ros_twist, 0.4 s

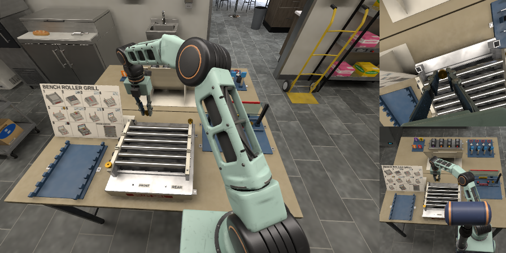R 530 384 187, 0 0 -100, -5 -100 0, 24. Base. Head 3 50. Camera -3 140 716, 64 3 -76, 5 -100 0

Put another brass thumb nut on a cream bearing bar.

twist: {linear: {x: -0.040, y: 0.200, z: 0.023}, angular: {x: -0.01, y: 0.00, z: 1.25}}
gripper: {position: 0.015}
cmd_vel: {linear: {x: 0.000, y: 0.000}, angular: {z: 0.000}}
head: {pan: 0.00, tilt: 0.00}
